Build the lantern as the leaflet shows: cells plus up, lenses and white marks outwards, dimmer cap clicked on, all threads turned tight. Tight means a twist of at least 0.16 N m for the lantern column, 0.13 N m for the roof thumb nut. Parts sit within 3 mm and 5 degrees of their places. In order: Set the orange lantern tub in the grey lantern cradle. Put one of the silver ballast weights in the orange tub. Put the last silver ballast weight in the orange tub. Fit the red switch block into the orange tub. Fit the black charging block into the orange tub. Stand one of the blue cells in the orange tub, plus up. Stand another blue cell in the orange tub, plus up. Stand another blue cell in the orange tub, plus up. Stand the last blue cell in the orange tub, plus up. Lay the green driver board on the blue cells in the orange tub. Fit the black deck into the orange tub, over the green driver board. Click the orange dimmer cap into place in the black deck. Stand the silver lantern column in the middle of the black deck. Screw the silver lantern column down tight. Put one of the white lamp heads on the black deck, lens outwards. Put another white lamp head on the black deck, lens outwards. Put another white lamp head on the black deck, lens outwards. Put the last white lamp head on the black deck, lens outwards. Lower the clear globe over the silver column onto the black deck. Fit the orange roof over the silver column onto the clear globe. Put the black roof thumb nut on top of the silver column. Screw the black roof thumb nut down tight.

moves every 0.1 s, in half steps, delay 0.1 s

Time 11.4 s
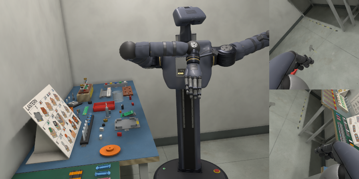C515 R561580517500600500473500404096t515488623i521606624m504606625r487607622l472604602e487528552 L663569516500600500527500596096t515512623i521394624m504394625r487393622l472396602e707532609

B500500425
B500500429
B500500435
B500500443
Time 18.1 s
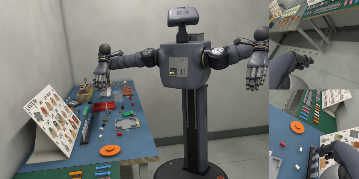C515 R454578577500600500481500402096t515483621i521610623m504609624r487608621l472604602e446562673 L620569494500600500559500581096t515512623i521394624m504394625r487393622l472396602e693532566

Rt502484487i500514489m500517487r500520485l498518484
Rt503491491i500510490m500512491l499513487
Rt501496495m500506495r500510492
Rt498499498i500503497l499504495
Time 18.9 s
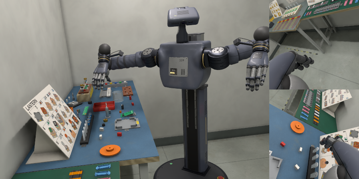C515 R452577579500600500481500402096t515468611i521623613m504624614r487624610l471618591e447560677 L618570493500600500560500580096t515512623i521394624m504394625r487393622l472396602e693533562

R417474551t500503502i500497502m500495503r500496503l500498502 L435542472500514500500
R410478556500498500500t500498498 L430546469500514500500
R409484557500496500500t500498498m500497502 L433550468500514500500
R409492557500496500500t500501500i500499501 L443550474500512500500
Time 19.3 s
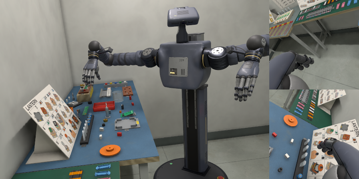C515 R434572590500600500483500401096t515473615i521618617m504618618r487618615l471615595e452552687 L604580487500600501567500574096t515512623i521394624m504394625r487393622l472396602e688538544

R409498557500496500500t500503502i501500500m500501500 L456548482497510500500
R408508559t500507503i500495502m500497501 L473534488497506500500
R408516559500498500500t500501501i500499500m500500501
R412524557502496501500t500500501i500501500m500501500
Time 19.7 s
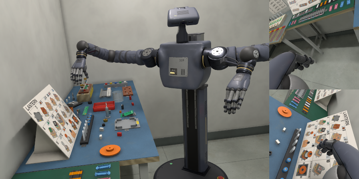C515 R414573603501600500486500401096t515478617i521615618m504616619r487618615l471615595e454549690 L596588483500600500572500569096t515512623i521394624m504394625r487393622l472396602e685542537

R414532554502496501500m500501499
R416542553
R420552551499496502500
R425562547 L500500500
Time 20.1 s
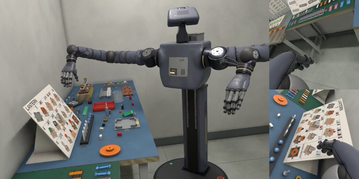C515 R395580615501600500488500401096t515477617i521617618m504617618r487618615l471615595e453553688 L596588483500600500572500569096t515512623i521394624m504394625r487393622l472396602e685542537

R431568544502496501500
R437576539
R444584534502498501500
R453582529502496501500
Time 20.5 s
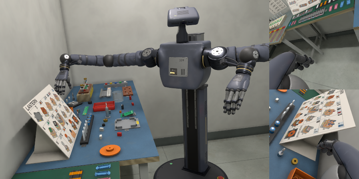C515 R381596624501600499491499400096t515477617i521617618m504617618r487618615l471615595e449560680 L596588483500600500572500569096t515512623i521394624m504394625r487393622l472396602e685542537

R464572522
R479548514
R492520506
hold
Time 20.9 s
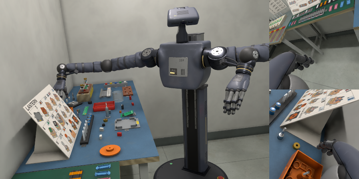C515 R374609629501600500493500400096t515477617i521617618m504617618r487618615l471614595e447565674 L596588483500600500572500569096t515512623i521394624m504394625r487393622l472396602e685542537

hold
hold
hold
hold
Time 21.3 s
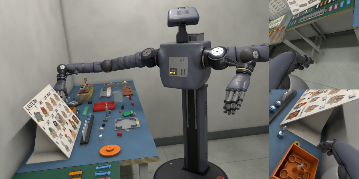C515 R374609629500600500493500400096t515477617i521617618m504617618r487618615l471614595e447565675 L596588483500600500572500569096t515512623i521394624m504394625r487393622l472396602e685542537

hold
R510500500500520500500
R520498498500540500500
R528496497500552500500
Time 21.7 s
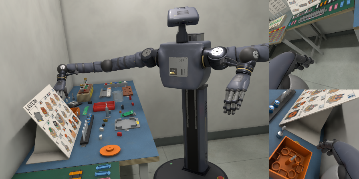C515 R375610629500600500483500401096t515477617i521617618m504617618r487618615l471614595e450561683 L596588483500600500572500569096t515512623i521394624m504394625r487393622l472396602e685542537

R531496494499558502500
R529498493497562500500e530408545
R522498495498564499500e524428525
R515498494498562499500e517442511
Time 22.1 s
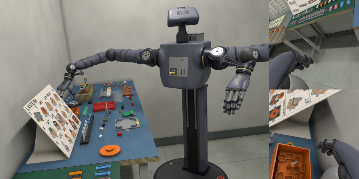C515 R381609628500600500443500418096t515477617i521617618m504617618r487618615l471614595e457542693 L596588483500600500572500569096t515512623i521394624m504394625r487393622l472396602e685542537

R512500495500560500500e510450500
R511496493499560502500
R512498492500560500500
R512500492498560499500
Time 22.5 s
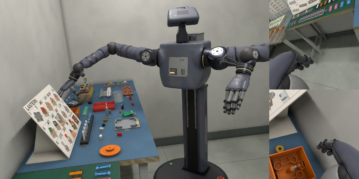C515 R384609627500600500413500451096t515477617i521617618m504617618r487618615l471614595e458534692 L596588483500600500572500569096t515512623i521394624m504394625r487393622l472396602e685542537

R511502493498560499500
R509504495500558500500
R510504498499550502500
R507502498499532502500
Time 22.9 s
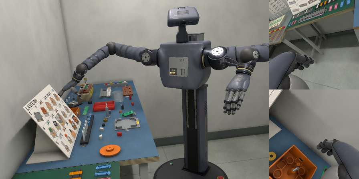C515 R386609625500600500400500492096t515477617i521617618m504617618r487618615l471614595e456538691 L596588483500600500572500569096t515512623i521394624m504394625r487393622l472396602e685542537

R503500500
hold
hold
R492524481
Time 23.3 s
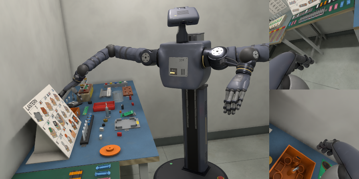C515 R387609625500600499400500502096t515477617i521617618m504617618r487618615l471614595e455540690 L596588483500600500572500569096t515512623i521394624m504394625r487393622l472396602e685542537

R485548465
R486564470
R490560484
R498546493
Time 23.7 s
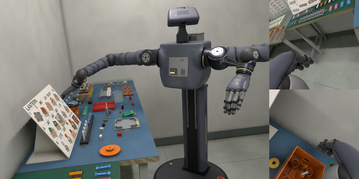C515 R384619619500600499400500502096t515477617i521617618m504617618r487618615l471614595e453562687 L596588483500600500572500569096t515512623i521394624m504394625r487393622l472396602e685542537

R503532497
R501516498
hold
hold
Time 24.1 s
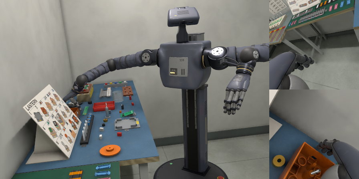C515 R384625619500600499400500502096t515477617i521617618m504617618r487618615l471614595e453566686 L596588483500600500572500569096t515512623i521394624m504394625r487393622l472396602e685542537

R500500500
Rt500503501i500495503m500497502r500496503l501496503
Rt500513506i500487507m500489507r500488507l501489508
R500502503t500512506i500487507r500488506
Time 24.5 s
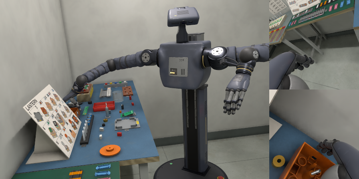C515 R384625619500600499400500502096t515478618i521614619m504615620r487615617l472612597e453566686 L596588483500600500572500569096t515512623i521394624m504394625r487393622l472396602e685542537

Ri500487504m500489504r500487503l500491506
Ri499500500m500495501r500495501l500496502
Rt500512503i499495502m500499500
R500502500t500527504i499489503m500497500r500498501
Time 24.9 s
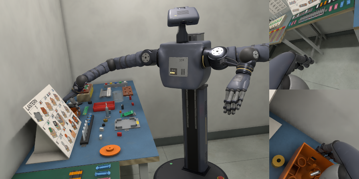C515 R384625619500600499400500502096t515485622i521606624m504604625r487604621l472600604e453565687 L596588483500600500572500569096t515512623i521394624m504394625r487393622l472396602e685542537

Rt501537503i500480505m500493501r500495501
Rt501534502m500491500r500494501
Rt501540504i499473505m500484501l499499501
Ri499471505r501493502l499498501
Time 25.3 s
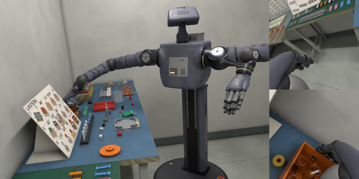C515 R384625619500600499400500502096t515490623i521607624m504605625r487605621l473598606e453565687 L596588483500600500572500569096t515512623i521394624m504394625r487393622l472396602e685542537

hold
Rt500542504i500475504m500487501
R500498500i500477504r500496501
R501488498
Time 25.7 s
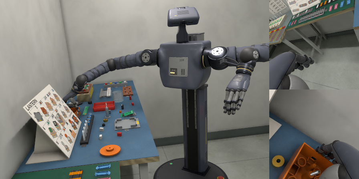C515 R384625619500600499400500502096t515487623i521604625m504603625r487603622l472596606e453565687 L596588483500600500572500569096t515512623i521394624m504394625r487393622l472396602e685542537

R500474500
R500460500
R503444500500496500500
R503430500500488500500
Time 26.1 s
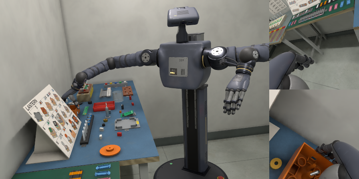C515 R384617619500600499400500501096t515487623i521604625m504603625r487603622l472596606e453560688 L596588483500600500572500569096t515512623i521394624m504394625r487393622l472396602e685542537

R505424497500472500500
R515426491500454500500t499542504r501497501
R530428486500442500500
R545428480500438500500
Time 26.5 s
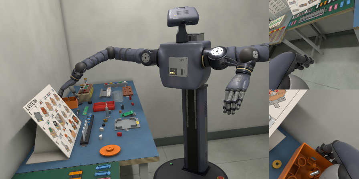C515 R388601617500600500405500470096t514487623i521604624m504603625r488604622l472596606e456537690 L596588483500600500572500569096t515512623i521394624m504394625r487393622l472396602e685542537

R557438472500436500500
R565450468500436500500
R569462466498436499500
R573470464498434499500
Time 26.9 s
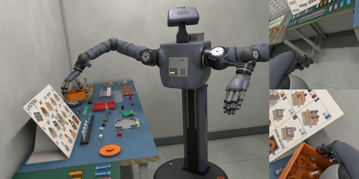C515 R401590611499600500429500430096t514487623i521604624m504603625r488604622l472596606e461528694 L596588483500600500572500569096t515512623i521394624m504394625r487393622l472396602e685542537

R577478460498434499500
R578484458500434497500
R581490458501434498500
R581494458500434500500
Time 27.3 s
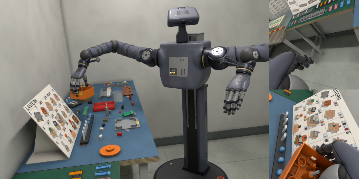C515 R418586602500600500470500405096t514487623i521604624m504603625r488604622l472596606e460535695 L596588483500600500572500569096t515512623i521394624m504394625r487393622l472396602e685542537

R580498459498436499500
R580502459500436497500
R580506459500434497500
R577512460500436500500
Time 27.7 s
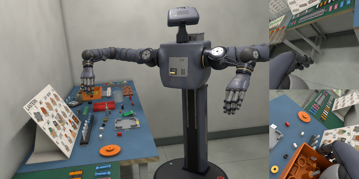C515 R435586593500600500519500402096t514487623i521604624m504603625r488604622l472596606e454550690 L596588483500600500572500569096t515512623i521394624m504394625r487393622l472396602e685542537

R577516460500436500500
R577516460501436498500
R577520460501436498500
R577526460500436500500t501542504m500487501r499496501
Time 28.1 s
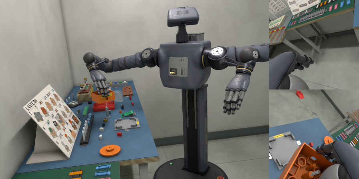C515 R452590584500600500563500422096t514487623i521604624m504603625r488604622l472596606e448571673 L596588483500600500572500569096t515512623i521394624m504394625r487393622l472396602e685542537

R574530463500436500500
R573534464500436500500
R570540464501438498500
R565546468501438498500
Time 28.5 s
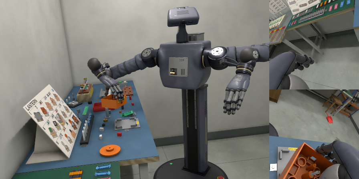C515 R467598576500600500592500460096t514487623i521604624m504603625r487604622l472596606e446582653 L596588483500600500572500569096t515512623i521394624m504394625r487393622l472396602e685542537

R557554472498438499500e506524433
R545562477498442499500e504510444
R527560486500454500500e502504463
R512554495500468500500e501500480
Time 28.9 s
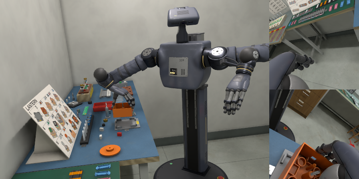C515 R477611571500600500600500501096t514487623i521604624m504603625r487604622l472596606e448586641 L596588483500600500572500569096t515512623i521394624m504394625r487393622l472396602e685542537

R504544501500484500500e501502496
R500530500
R499516502
hold
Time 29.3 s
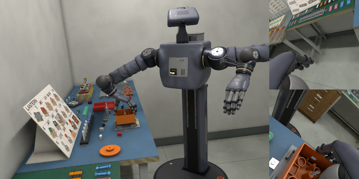C515 R477618571500600500600500509096t514487623i521604624m504603625r487604622l472596606e448587640 L596588483500600500572500569096t515512623i521394624m504394625r487393622l472396602e685542537

hold
hold
R502500501
R500504503
R500508503
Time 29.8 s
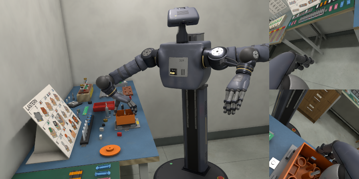C515 R478618571500600500600500508096t514487623i521604624m504603625r487604622l472596606e448587641 L596588483500600500572500569096t515512623i521394624m504394625r487393622l472396602e685542537

R500510503
R500510500
R500510500t502541504i499478504m500486501r501497501
R500510500
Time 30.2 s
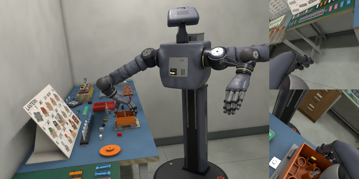C515 R478621571500600500600500508096t514487623i521604624m504603626r487604622l472596606e448588641 L596588483500600500572500569096t515512623i521394624m504394625r487393622l472396602e685542537

R500510500
R500510500
R500510500
hold
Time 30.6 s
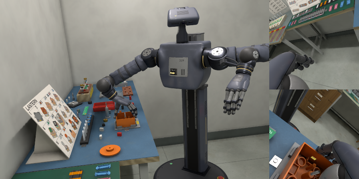C515 R478623571500600500600500508096t515488623i521605624m504603626r488604623l472596606e449589642 L596588483500600500572500569096t515512623i521394624m504394625r487393622l472396602e685542537

hold
R500498500t500535505i500481504m500488501r500498500
Rt500514503i500492502m500495500r500499500
Rt500499500i500501500m500501500r500501500
R500496500t500498499i500502499m500502500r500502499l500502499
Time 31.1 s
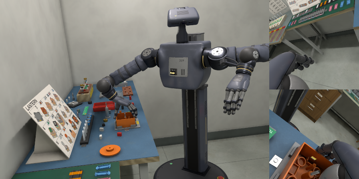C515 R478623571500600500600500508096t515486623i521606624m504604625r488604622l472596606e449589642 L596588483500600500572500569096t515512623i521394624m504394625r487393622l472396602e685542537

R500490500t500497498i500502498m500503499r500503499l500503499
R500480500t500497498i500505497m500504499r500504498l500504498
R500470500t500492496i500512493m500511494r500510495l500514491
R499466502t500493496i500513492m500510494r500509495l500514490
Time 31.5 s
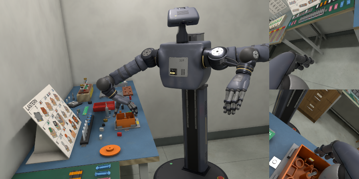C515 R478619571500600500600500508096t515481620i521609623m504610623r487610620l472602604e448587641 L596588483500600500572500569096t515512623i521394624m504394625r487393622l472396602e685542537

R499478502t498495497i500510494r500507496l500512491
Rt499498498m500503498
Rt500499499i500500499r500502499
Rt501500499r500501499
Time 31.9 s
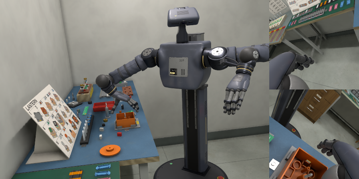C515 R477616572500600500600500508096t514476617i521618617m504617619r487617616l473611598e448586641 L596588483500600500572500569096t515512623i521394624m504394625r487393622l472396602e685542537

Rl499503498
Rt501501501i499498502m500493502r500499500
Rt500504503i497495504m500467500r500481503l500495503
Rt500508505i495491505m501437479r501442493l503461510
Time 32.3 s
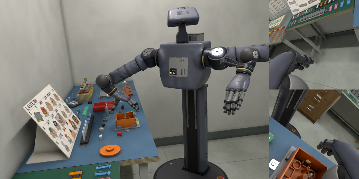C515 R477616572500600500600500508096t515478618i520616619m504605621r487612616l472611597e448586641 L596588483500600500572500569096t515512623i521394624m504394625r487393622l472396602e685542537

Rt500510505i495490505m502439459r502428464l506433492
Rm502465463r502450452l506438463
Rm501489477l503468456
Rm501497491r501497483l501494472
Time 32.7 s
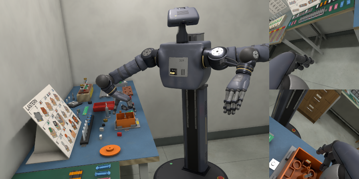C515 R477616572500600500600500508073t515487623i515606624m506545579r489541573l478538570e448586641 L596588483500600500572500569096t515512623i521394624m504394625r487393622l472396602e685542537

Rm500499495r501499494l501500493
Rl501500498
Rm500500499r500500498l501500498
Rt500502501i500493502l500501498
R482498516499514502500t500511502i500484502
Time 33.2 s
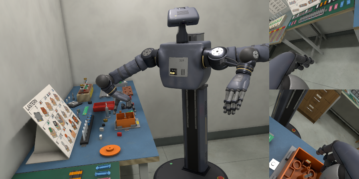C515 R477616572500600500600500508071t515488623i515604624m506543574r490540566l479539560e448586641 L596588483500600500572500569096t515512623i521394624m504394625r487393622l472396602e685542537

R457496537497530500500t500512501i500485501
R434496555497544500500t500513501i500489500
R421498565497554500500t500508500i500490500
R417498569496558499500i500489500
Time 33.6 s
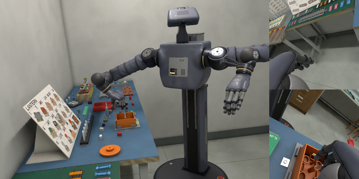C515 R467616580499600499599501483048t515502627i515587626m506543574r490540566l479539560e447583654 L596588483500600500572500569096t515512623i521394624m504394625r487393622l472396602e685542537

R417496569494560501500t500503498i500489500
R417494567496560502500t500509500i500490500
R416494568497560503500t500511500i500494500
R416496568497560503500t500511500i500496500
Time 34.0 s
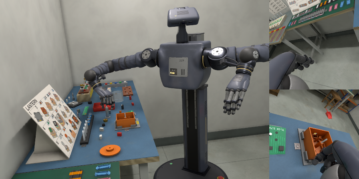C515 R447615597497600496578500437032t515511625i515573626m506543574r490540566l479539560e452561685 L596588483500600500572500569096t515512623i521394624m504394625r487393622l472396602e685542537

R417496567497558503500t500510500
R416496568497558503500t500501499i500496499l500500499e535394539
R415496570496560505500t501510498i502486497m500500498r500500498l500500498e537418533
R415496570498560506500t500501500i500499500m500501500r500500501l501500500e534438525
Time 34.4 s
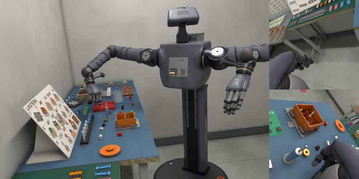C515 R428614612493600497543500410020t515520624i516567625m506543574r490540565l479539559e459538695 L596588483500600500572500569096t515512623i521394624m504394625r487393622l472396602e685542537

R416500568499560504500t501512498i501492498m500500499r500500499l500500499e529452518
R417500567499560504500t499499501i498508501m500500501r500500501l500500501
R417500567499560504500i499506501
R417502567501560506500
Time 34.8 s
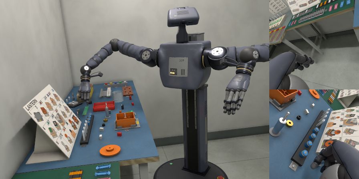C515 R410614627489599500498500400017t515524624i515569625m506544574r490540566l478539560e464530698 L596588483500600500572500569096t515512623i521394624m504394625r487393622l472396602e685542537

R418506565502558504500e508494506
R429508558502550504500e502498501
R442510546502540504500e496492492
R464506528500526503500
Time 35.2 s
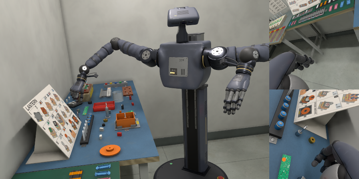C515 R394615640488599505461500408020t515522625i515571626m506544574r490540566l478539560e465528698 L596588483500600500572500569096t515512623i521394624m504394625r487393622l472396602e685542537

R488502508
hold
hold
R501526493502506501500
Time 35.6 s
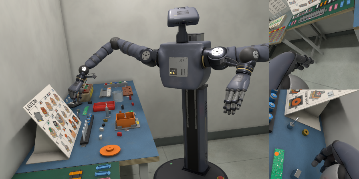C515 R393616641487599505457499410020t515522625i515571626m506544574r490540566l478539560e465528698 L596588483500600500572500569096t515512623i521394624m504394625r487393622l472396602e685542537

R500550487501512498500
R502554488501508498500
R501544493
R501534498
